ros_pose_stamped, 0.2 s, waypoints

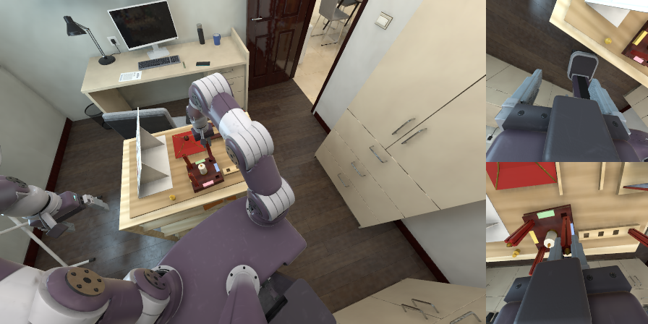R 514 -203 218, 0 0 -100, -24 -97 0, 19. L 392 292 365, 0 0 -100, 0 -100 0, 94. Base. Head -38 60. Camera -4 -40 912, 39 -31 -87, -61 -79 0
right_pose: {position: {x: 0.5144, y: -0.2034, z: 0.2185}, orientation: {x: 0.993, y: -0.121, z: -0.002, w: 0.001}}
right_gripper: {position: 0.0192}
left_pose: {position: {x: 0.3921, y: 0.2916, z: 0.3647}, orientation: {x: -1.000, y: 0.002, z: -0.001, w: 0.002}}
left_gripper: {position: 0.0940}
base: {forward: 0.0000, left: 0.0000, turn_left: 0.000}
head: {pan: -0.662, tilt: 1.046}

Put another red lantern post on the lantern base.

right_pose: {position: {x: 0.5221, y: -0.1951, z: 0.2050}, orientation: {x: 0.993, y: -0.119, z: -0.002, w: -0.003}}
right_gripper: {position: 0.0092}
left_pose: {position: {x: 0.3920, y: 0.2914, z: 0.3647}, orientation: {x: -1.000, y: 0.002, z: -0.001, w: 0.001}}
head: {pan: -0.660, tilt: 1.046}
